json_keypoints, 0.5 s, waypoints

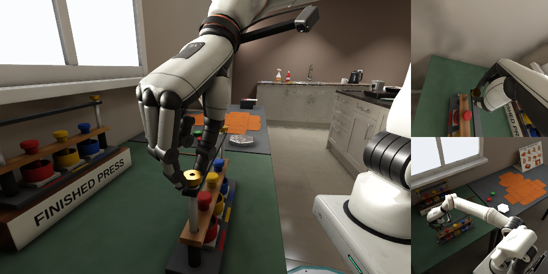R 542 190 193, 1 0 -100, 67 75 0, 10, tips 18 45 177, 23 89 178, 9 63 98, -14 59 88, -31 57 79. Base. Camera 509 453 337, 4 -94 -33, -100 -4 0
{"arm": {"points": [540.8, 190.2, 313.3, 531.8, 179.0, 193.3, 551.6, 201.2, 193.4], "thumb": [17.6, 45.1, 176.9], "index": [23.5, 89.4, 177.9], "middle": [9.4, 62.9, 98.1], "ring": [-13.8, 58.7, 87.6], "little": [-30.9, 57.4, 78.9]}, "base": [0.0, 0.0, 0.000]}

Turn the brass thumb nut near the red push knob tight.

{"arm": {"points": [540.1, 191.1, 313.6, 529.1, 177.8, 193.6, 552.8, 204.2, 193.7], "thumb": [10.5, 42.9, 177.0], "index": [30.5, 92.8, 177.9], "middle": [9.4, 62.8, 97.4], "ring": [-13.9, 58.8, 87.1], "little": [-30.6, 57.4, 78.8]}, "base": [0.0, 0.1, 0.000]}
